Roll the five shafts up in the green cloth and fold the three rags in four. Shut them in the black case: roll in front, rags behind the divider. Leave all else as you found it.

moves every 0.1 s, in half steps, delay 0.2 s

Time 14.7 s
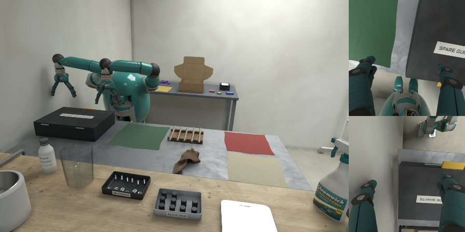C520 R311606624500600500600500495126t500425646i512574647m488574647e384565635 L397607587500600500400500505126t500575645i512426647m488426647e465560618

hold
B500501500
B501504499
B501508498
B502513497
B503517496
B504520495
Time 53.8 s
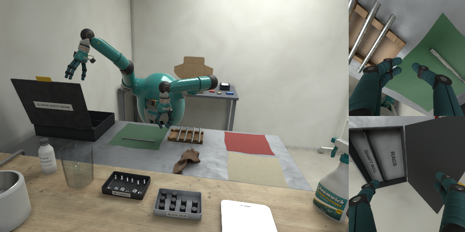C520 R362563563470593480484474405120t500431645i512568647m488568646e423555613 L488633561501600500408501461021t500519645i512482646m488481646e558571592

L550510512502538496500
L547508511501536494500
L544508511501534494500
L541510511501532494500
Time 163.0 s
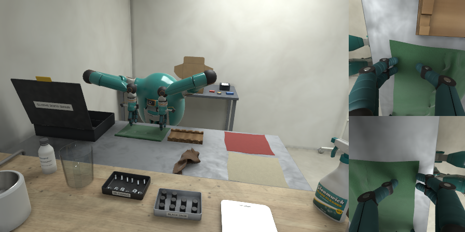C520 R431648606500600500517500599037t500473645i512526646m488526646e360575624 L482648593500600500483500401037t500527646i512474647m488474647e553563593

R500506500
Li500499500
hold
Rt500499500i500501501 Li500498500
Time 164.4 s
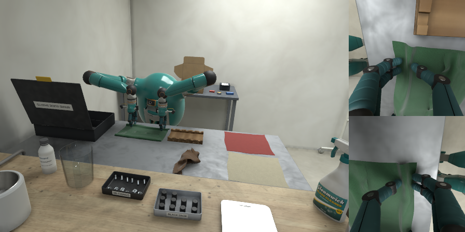C520 R431649604500600500517500598018t500482645i512518646m488516646e360576623 L482649591500600500483500401016t500516645i512483646m488483646e552564592

R498504491t500504500i500496500m500495500 L499504493t500496501i500503501m500503501
R498504494t500504500m500495500 L499504493t500495500i500504500m500504500
R498504494t500504501i500497501m500495500 L499504493t500495500i500505500m500505500
R498504494t500504501i500497501m500495500 L499504493t500495500i500505500m500505500
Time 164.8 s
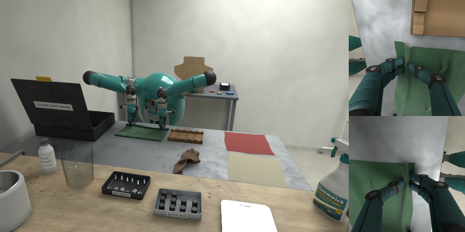C520 R430649603500600500517500599009t500487645i512514646m488511646e360577623 L482649590500600500483500401007t500511646i512487646m488486646e552565592

R498504494t500504500i500497500m500495500 Lt500495500i500504500m500504500
R499504496t500505500i500496500m500495500 L500504497t500495500i500505500m500504500
Rt500505500i500496500m500495500 Lt500498500i500505500m500505500
Rt500505500m500494500 L500506497t500500499i500506500m500505500
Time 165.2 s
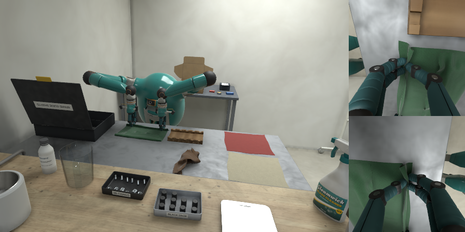C520 R430649601500600500517500599000t500492645i512509646m488506647e360577623 L482649589500600500483499401000t500505646i512491647m488491647e552565592

R499506498t500502499i500496500 Li500501499m500506499
Rt500501499i500496500m500498499 Lm500507499
Ri500495500 Lt500496499i500503499m500502499
Ri500495500 Lt500493497i500506498m500504498
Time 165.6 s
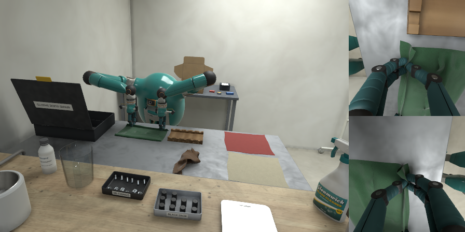C520 R430649601501600500517500599000t500492647i512506647m488505648e360577623 L481649589500600500483500401000t500507646i512493647m488494647e552565592

Rt500505498i500498499m500494498 Lt500491496i500508497m500505497
Rt500508497i500496498m500492497
Rt500509496i500496497
R499504498 L502504499i500507498
R499500496m500492497 L502500499
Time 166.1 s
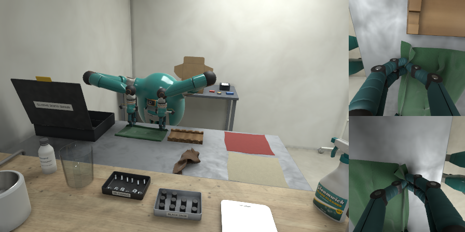C520 R430649601500600500517500599000t500492646i512504647m488505648e360577623 L481649588500600499483499401000t500506646i512493647m488494647e552565592

R498492494 L502494496
R498484494 L499486493
R498480494 L498482494
R498478494 L498480494
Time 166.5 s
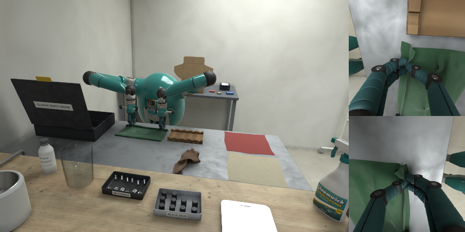C520 R430648600500600500517500599000t500492646i512504646m488505648e360576623 L482648588500600500483500401000t500506646i512493647m488494647e552564592

R499476493 L499480493
R499476493 L501480492
R498478491 L500480490
R497478490 L497480490
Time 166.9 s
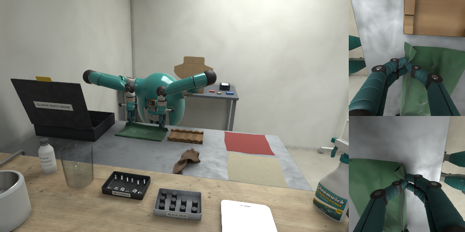C520 R430643599500600500517500599000t500492646i512504646m488505648e360574624 L481644587500600500483500401000t500506646i512493647m488494647e553563593

R497478490 L497480490
R497476487 L499480488e498488507
R498476484e507484502 L499480486
R498476481e508484501 L498480484
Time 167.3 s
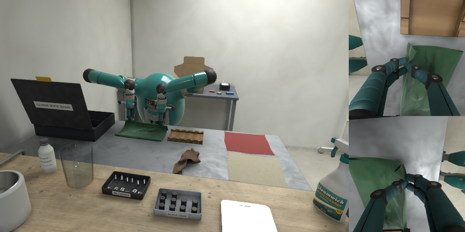C520 R429639597500600500517500599000t500492646i512504646m488505648e360573625 L481640585500600500483500401000t500506646i512493647m488494647e553562593

R497476480 L498478481
R496478478 L497480480
R495476474 L496478478
R495480474 L497482480
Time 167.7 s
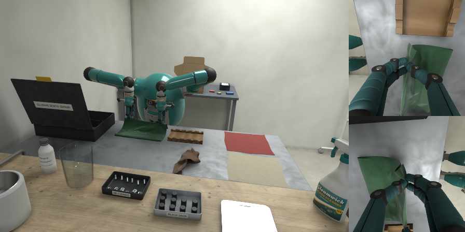C520 R429633593500600500517500598000t500492646i512504646m488505648e361570625 L480635581500600500483500401000t500506646i512493647m488494647e552560594

R495482474 L498486478
R496486475 L497488477
R496490472 L497490477502500499500
R495490471501500502500 L496492475
